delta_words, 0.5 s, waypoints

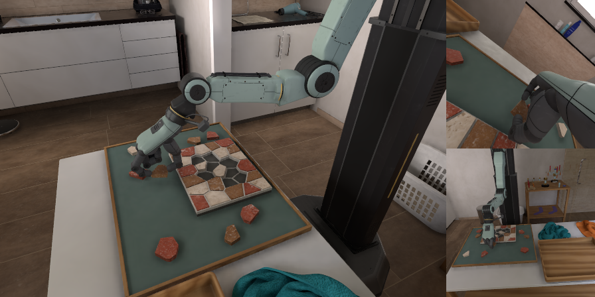R -184 503 603, -2 100 -1, -93 -2 -38, 24, tips 23 25 129, 22 86 131, 8 52 78, -14 50 70. Base. Camera 554, 0 57 82, 100 1 0

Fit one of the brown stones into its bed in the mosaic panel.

R right 87 away 71 ccw 26 close 14t501510497i502490497m500502499r500502498 B500500500
